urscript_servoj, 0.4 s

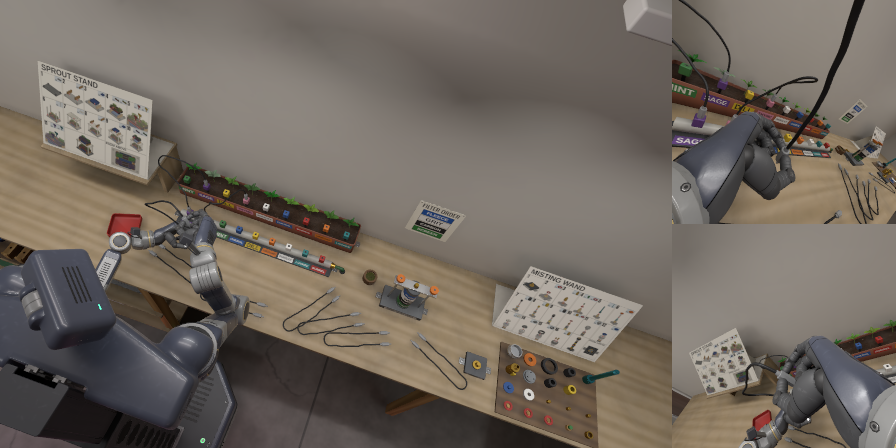R joints -3 47 -10 135 28 -106 83, 414 -13 436, 24 89 -39, 96 -26 1, 1, tips 19 35 106, 19 57 107, 7 45 63, -10 44 56, -22 42 51. L joints 41 4 -37 96 73 -58 6, 485 35 154, 2 -96 -28, -100 0 -5, 2, tips 18 -34 106, 19 -57 108, 6 -43 72, -10 -40 64, -21 -39 58. Torso joints 567. Base. Camera -73 -466 1471, 53 3 -85, 30 -94 15
servoj([-0.0443, 0.8142, -0.1755, 2.3648, 0.4876, -1.8538, 1.4443]) # right
rq_move(252) # right
set_thumb([0.019, 0.035, 0.106]) # right
set_index([0.019, 0.057, 0.107]) # right
set_middle([0.007, 0.045, 0.063]) # right
set_ring([-0.010, 0.044, 0.056]) # right
set_little([-0.022, 0.042, 0.051]) # right
servoj([0.7132, 0.0632, -0.6499, 1.6769, 1.2689, -1.0107, 0.1023]) # left
rq_move(250) # left
set_thumb([0.018, -0.034, 0.106]) # left
set_index([0.019, -0.057, 0.108]) # left
set_middle([0.006, -0.043, 0.072]) # left
set_ring([-0.010, -0.040, 0.064]) # left
set_little([-0.021, -0.039, 0.058]) # left
set_torso([0.567])
set_base([0.000, 0.000, 0.0000])

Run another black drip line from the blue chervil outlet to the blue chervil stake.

servoj([-0.0122, 0.6339, -0.1515, 2.3747, 0.5263, -1.6784, 1.3370]) # right
rq_move(255) # right
set_thumb([0.020, 0.049, 0.100]) # right
set_index([0.023, 0.041, 0.095]) # right
set_ring([-0.010, 0.043, 0.056]) # right
set_little([-0.021, 0.042, 0.051]) # right
servoj([0.7044, 0.0915, -0.6484, 1.7452, 1.2187, -1.0355, 0.2178]) # left
rq_move(255) # left
set_thumb([0.019, -0.049, 0.097]) # left
set_index([0.022, -0.040, 0.098]) # left
set_middle([0.006, -0.044, 0.067]) # left
set_ring([-0.010, -0.040, 0.059]) # left
set_little([-0.021, -0.039, 0.054]) # left
set_base([0.000, 0.000, 0.0003])
